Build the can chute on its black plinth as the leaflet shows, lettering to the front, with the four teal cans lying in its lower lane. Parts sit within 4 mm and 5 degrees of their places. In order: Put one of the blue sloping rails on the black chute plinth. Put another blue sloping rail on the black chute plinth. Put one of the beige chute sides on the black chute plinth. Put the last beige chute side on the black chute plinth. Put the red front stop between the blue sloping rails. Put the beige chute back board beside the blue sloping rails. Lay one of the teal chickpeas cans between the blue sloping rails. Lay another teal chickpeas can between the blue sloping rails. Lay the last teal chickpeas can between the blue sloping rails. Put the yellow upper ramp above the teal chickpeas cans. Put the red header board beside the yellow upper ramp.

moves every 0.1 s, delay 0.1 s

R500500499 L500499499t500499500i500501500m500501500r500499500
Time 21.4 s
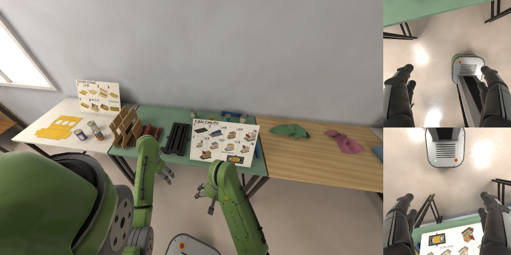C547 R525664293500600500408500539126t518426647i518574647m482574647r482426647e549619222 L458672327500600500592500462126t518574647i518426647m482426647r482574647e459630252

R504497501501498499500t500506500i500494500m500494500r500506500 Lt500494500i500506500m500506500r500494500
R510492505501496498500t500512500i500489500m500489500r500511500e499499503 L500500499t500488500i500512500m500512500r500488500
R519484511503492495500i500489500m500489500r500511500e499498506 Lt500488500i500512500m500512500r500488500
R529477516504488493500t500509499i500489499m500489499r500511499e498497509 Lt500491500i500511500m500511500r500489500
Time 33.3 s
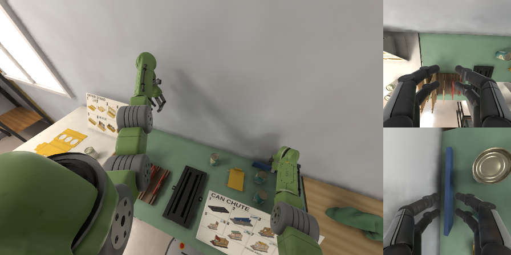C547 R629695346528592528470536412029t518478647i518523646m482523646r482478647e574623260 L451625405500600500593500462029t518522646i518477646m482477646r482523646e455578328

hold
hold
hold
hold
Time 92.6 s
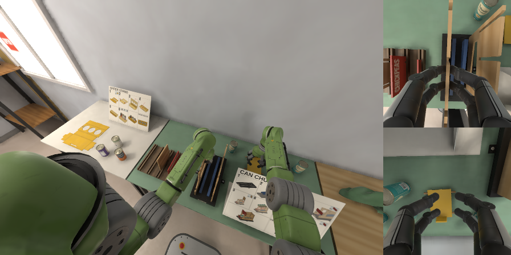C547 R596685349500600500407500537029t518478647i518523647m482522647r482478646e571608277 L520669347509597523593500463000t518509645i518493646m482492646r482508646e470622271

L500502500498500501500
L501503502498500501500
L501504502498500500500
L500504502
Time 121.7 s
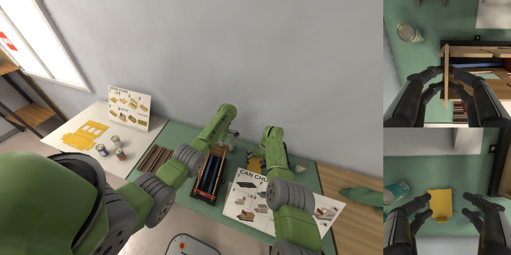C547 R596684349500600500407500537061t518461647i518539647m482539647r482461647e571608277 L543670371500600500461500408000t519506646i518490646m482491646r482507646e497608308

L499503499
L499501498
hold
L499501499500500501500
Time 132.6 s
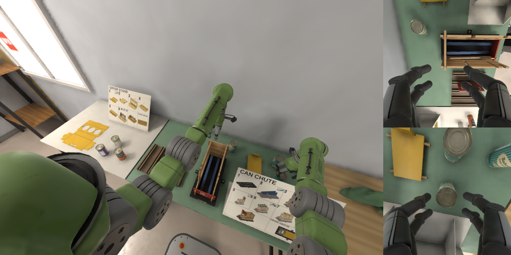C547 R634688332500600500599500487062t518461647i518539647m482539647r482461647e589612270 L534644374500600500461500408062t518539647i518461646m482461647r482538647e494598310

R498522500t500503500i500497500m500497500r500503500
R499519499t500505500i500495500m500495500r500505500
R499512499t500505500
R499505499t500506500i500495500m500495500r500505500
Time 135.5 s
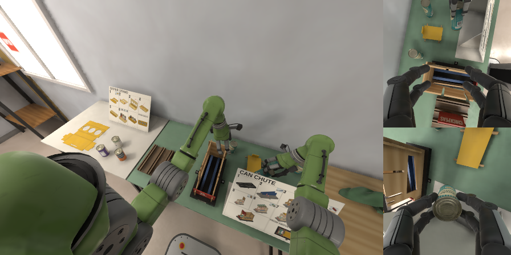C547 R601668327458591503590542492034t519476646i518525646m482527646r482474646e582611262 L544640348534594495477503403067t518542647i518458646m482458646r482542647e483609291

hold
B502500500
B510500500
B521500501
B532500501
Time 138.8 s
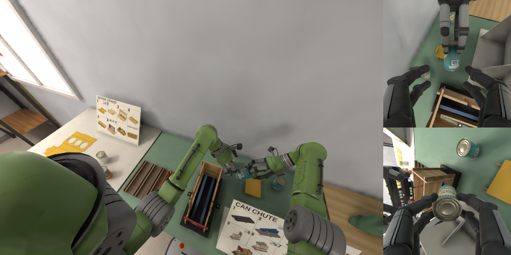C547 R573660323428569504569572496034t519476646i518525646m482527646r482474646e576609256 L553652326561580497493501400067t518542647i518458646m482458646r482542647e470626270

R485496497500499507500i502474490m502473490r502526490e498501499 L504507489499498495500e492507489
Ri502474490m502473490r502526490 L501502494e496504495
R497498499i502474490m502473490r502526490 L499501496
Ri502474490m502473490r502526490 L499498498500500499500
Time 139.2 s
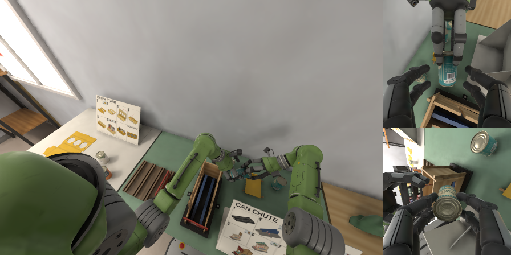C547 R569659322424565504565576497034t519476646i518525646m482527646r482474646e574608255 L554653322564577497495500400067t518542647i518458646m482458646r482542647e467628266

Ri502474490m502473490r502526490 L499499499
Ri502474490m502473490r502526490
Ri502474490m502473490r502526490
Ri502474490m502473490r502526490
Ri502474490m502473490r502526490 L500500500
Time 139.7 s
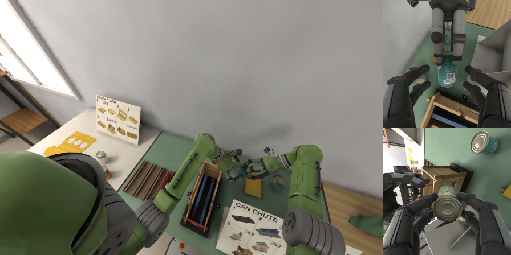C547 R569659322424565504564576497034t519476646i518525646m482527646r482474646e574608255 L554653323564576497495500400067t518542647i518458646m482458646r482542647e467628266

Ri502474490m502473490r502526490
R499500499i502474490m502473490r502526490
Ri502474490m502473490r502526490 L500499499
Ri502474490m502473490r502526490
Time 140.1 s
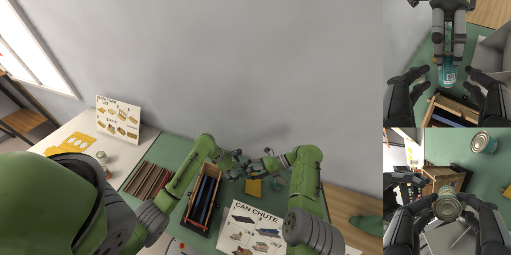C547 R568659322424565503564576497034t519476646i518525646m482527646r482474646e574609255 L554653323564576497495500400067t518542647i518458646m482458646r482542647e468628267

Ri502474490m502473490r502526490 Lt500499500i500501500m500501500r500499500
Ri502474490m502473490r502526490 L502502498500500501500
Ri502474490m502473490r502526490 L506506497500500502500
Ri502474490m502473490r502526490 L512512496
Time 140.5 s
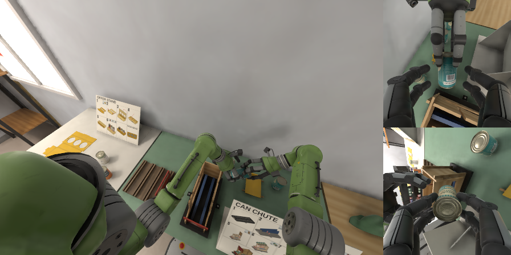C547 R569659322424565504564576497034t519476646i518525646m482527646r482474646e575609255 L556654322563577497495500400066t518541647i518459646m482459647r482541647e468628267

Ri502474490m502473490r502526490 L516518496500500501500
Ri502474490m502473490r502526490 L515518497t500495500i500505500m500505500r500495500
Ri502474490m502473490r502526490 L510513498
Ri502474490m502473490r502526490 L504506499t500495500i500505500m500505500r500495500
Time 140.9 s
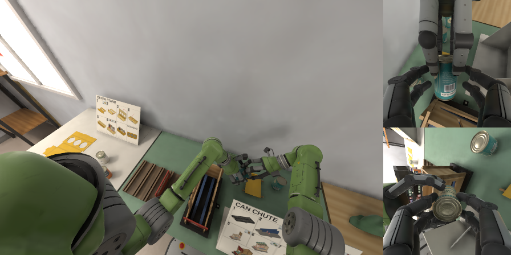C547 R568659322424565504564576497034t519476646i518525646m482527646r482474646e574609255 L562661321562578497495500400060t518538647i518462646m482462647r482538647e471629268

R499498499i502474490m502473490r502526490 L500503499t500495500i500505500m500505500r500495500
Ri502474490m502473490r502526490 L499500499t500495500i500505500m500505500r500495500
Ri502474490m502473490r502526490 Lt500495500i500505500m500505500r500495500
Ri502474490m502473490r502526490 Lt500495500i500499500m500499500r500495500
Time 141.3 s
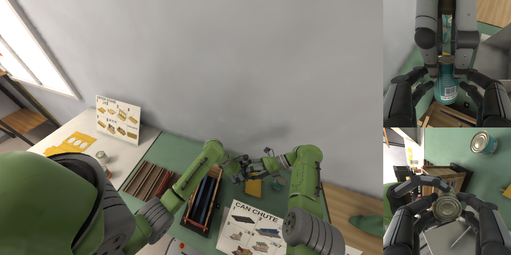C547 R569659322424565503565576497034t519476646i518525646m482527646r482474646e574609255 L562662322563578497495500400051t518532647i518465647m482465647r482533647e471629268

Ri502474490m502473490r502526490 Lt501500500i500499500m500499500r500495500
Ri502474490m502473490r502526490 Lt500496499i500507499m500507499r500494499
Ri502474490m502473490r502526490 Lt500489497i500520496m500520496r500485496
Rt499518494i502475491m502474491r502525491 Lt500482494i500529492m500529492r500475491
R499499499t499509498i501488497m501487497r501512497 Lt500481495i500529492m500529492r500473491
Rt500499500i500500501m500500501r500500501 Li500528492m500528492
Ri500501500m500501500r500499500
Rt500499500i500501500m500501500r500499500
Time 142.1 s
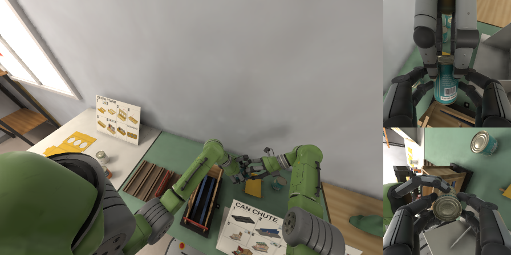C547 R569659322424564503564576497038t519474647i518528647m482529647r482472647e574608255 L562662321563578497495500400047t519530646i518466646m482466646r482530646e471629268

Rt500498499i500501499m500501499r500498499
Rt500497499i500503499m500503499r500497499
Rt500489500i500509500m500509500r500490500
Rt500489501i500512500m500513500r500488501
Ri500509500m500509500r500492500
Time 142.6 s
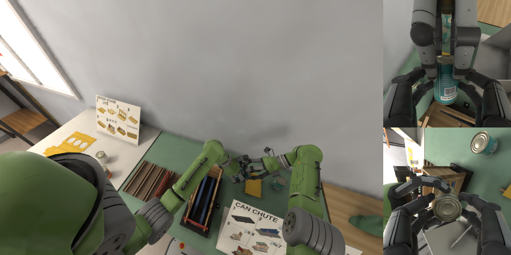C547 R569659322424564504564576497054t519465647i518535647m482536647r482464647e574608255 L562662321563578497495500400047t519530646i518466646m482466646r482530646e471629268

Rm500503500r500497500
Ri500501500m500499500
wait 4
R500499499
R504495499
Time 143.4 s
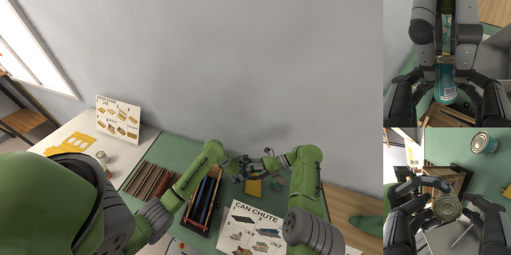C547 R569659322424564504564576497062t519461647i518539646m482539647r482461646e575608255 L562662321563578497495500400047t519530646i518466646m482466646r482530646e471629268

R510490498
R517485499
R522481500500500499500e513486508
R522483509500501494500 L496496497501501502500
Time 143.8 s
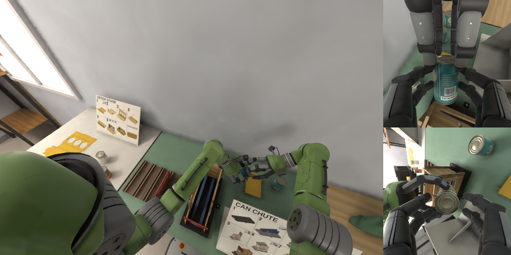C547 R575654322424565504565576497062t519461647i518539646m482539647r482461646e578604257 L562662321563578497495500400047t519530646i518466646m482466646r482530646e471629268

R516490520499502488500 L491493494502502503500
R506499527498502484500 L481486490503503505500
R496507530498502481500 L470479484505505509500
R487515529499502479500 L463474480507506511500
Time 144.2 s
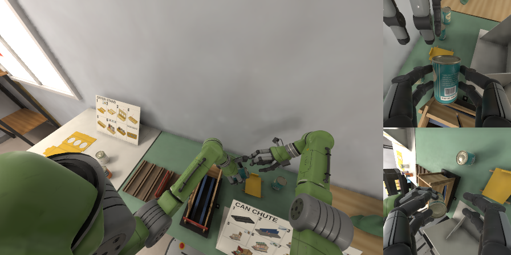C547 R580653332438579503578562493062t519461647i518539646m482539647r482461646e578603264 L555657318556583499491504401047t519530646i518466646m482467646r482530646e467627265

R482520528500502479500 L459474477507507512500
R479523526499502479500 L457479476507507513500
R479525526499502479500 L456486474507507514500
R479526527500502479500 L456493473507507514500
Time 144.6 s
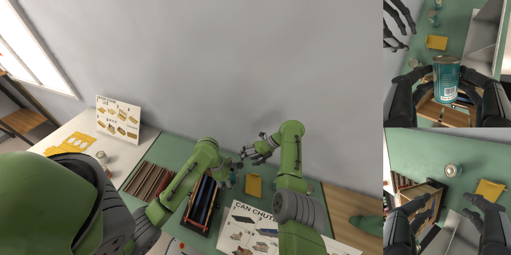C547 R574663344463593502592537490062t519461647i518539646m482539647r482461646e570609271 L538649309541591504480513403047t519530646i518466646m482467646r482530646e460623257

R478527527500502479500 L456497472507507513500
R478528526500502479500 L458501472507507513500
R479530525500502479500 L460504472507506512500
R483530519500501484500 L468509478505505510500
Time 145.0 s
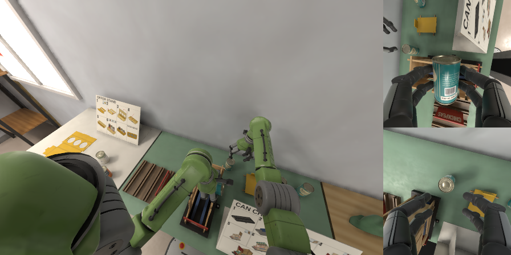C547 R567675355491600500599509487062t519461647i518539646m482539647r482461646e560610279 L520649298526596512469520407047t519530646i518466646m482467646r482530646e448621247

R490530511501501490500 L478514485503503507500
R496526504 L489515492
R499519500 L497512495
R500511498501500499500 L501507497500500501500
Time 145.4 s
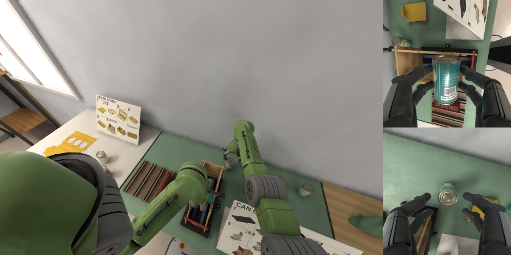C547 R564685358499600499599501486062t519461647i518539646m482539647r482461646e557611282 L514655294521597514465520408047t519530646i518466646m482467646r482530646e442622243

L501502498
hold
R500499499
hold
